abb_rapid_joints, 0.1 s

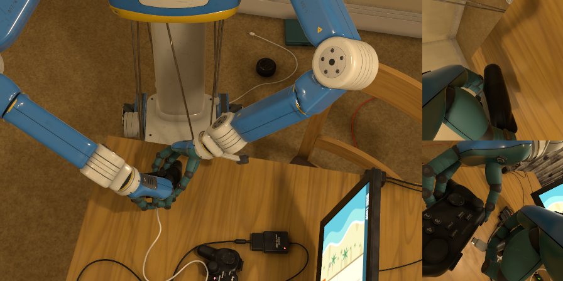R joints 58 45 -83 93 91 -33 -53, 510 -38 108, 18 1 -98, -12 99 -1, 0, tips 17 39 107, 20 51 109, 7 46 62. L joints 78 39 -122 106 -49 -5 37, 432 -14 94, 61 -48 -63, 78 53 34, 64, tips 16 -8 125, 21 -82 125, 4 -91 125. Torso joints 711. Camera 1138 50 1492, -51 2 -86, 1 100 2
T_ROB_R: MoveAbsJ [57.7,45.4,-83.1,92.8,91.4,-33.5,-52.5], vmax, fine, tool0;
T_ROB_R: g_MoveTo 0.0;
T_ROB_R: Set_thumb [16.6,38.6,106.9];
T_ROB_R: Set_index [19.5,51.2,108.8];
T_ROB_R: Set_middle [6.7,45.6,62.1];
T_ROB_L: MoveAbsJ [78.3,38.7,-122.1,106.2,-48.8,-5.5,36.8], vmax, fine, tool0;
T_ROB_L: g_MoveTo 63.6;
T_ROB_L: Set_thumb [16.0,-7.7,124.6];
T_ROB_L: Set_index [21.3,-81.8,125.4];
T_ROB_L: Set_middle [4.4,-90.8,125.3];
Set_torso [711.3];

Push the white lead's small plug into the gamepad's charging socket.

T_ROB_R: MoveAbsJ [57.3,45.9,-82.7,92.9,92.3,-33.5,-52.5], vmax, fine, tool0;
T_ROB_R: Set_thumb [18.8,50.2,100.3];
T_ROB_R: Set_index [21.8,39.8,100.3];
T_ROB_R: Set_middle [6.7,45.6,62.2];
T_ROB_L: MoveAbsJ [78.1,38.9,-121.9,106.3,-48.9,-5.5,36.7], vmax, fine, tool0;
T_ROB_L: g_MoveTo 48.8;
T_ROB_L: Set_thumb [17.9,-46.9,116.6];
T_ROB_L: Set_index [20.2,-57.6,120.5];
T_ROB_L: Set_middle [4.1,-75.9,123.3];
